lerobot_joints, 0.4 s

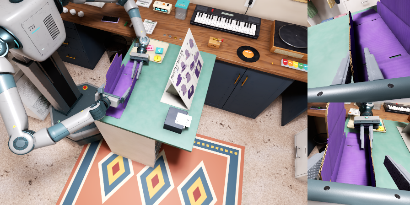R joints 49 41 -68 105 -67 46 -60, 510 8 120, -12 91 -41, 99 12 -3, 128. L joints 44 60 -80 98 -30 33 -113, 527 177 21, 17 -91 -38, -98 -12 -16, 26. Torso joints 718. Base. Camera 982 -524 1101, -21 46 -86, 91 42 1
{"right_j1.pos": 48.6, "right_j2.pos": 40.9, "right_j3.pos": -67.8, "right_j4.pos": 105.5, "right_j5.pos": -66.8, "right_j6.pos": 45.7, "right_j7.pos": -60.5, "right_grip.pos": 100, "left_j1.pos": 44.2, "left_j2.pos": 59.6, "left_j3.pos": -80.3, "left_j4.pos": 98.1, "left_j5.pos": -30.4, "left_j6.pos": 32.9, "left_j7.pos": -113.1, "left_grip.pos": 21, "t1.pos": 718.4, "forward.pos": 0.0, "left.pos": 0.0, "turn_left.pos": 0.0}

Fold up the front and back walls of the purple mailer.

{"right_j1.pos": 45.3, "right_j2.pos": 36.9, "right_j3.pos": -69.3, "right_j4.pos": 97.9, "right_j5.pos": -65.2, "right_j6.pos": 47.1, "right_j7.pos": -69.9, "right_grip.pos": 100, "left_j1.pos": 44.7, "left_j2.pos": 59.6, "left_j3.pos": -81.3, "left_j4.pos": 98.2, "left_j5.pos": -31.5, "left_j6.pos": 32.6, "left_j7.pos": -112.6, "left_grip.pos": 21, "t1.pos": 717.0, "forward.pos": 0.0, "left.pos": 0.0, "turn_left.pos": 0.0}
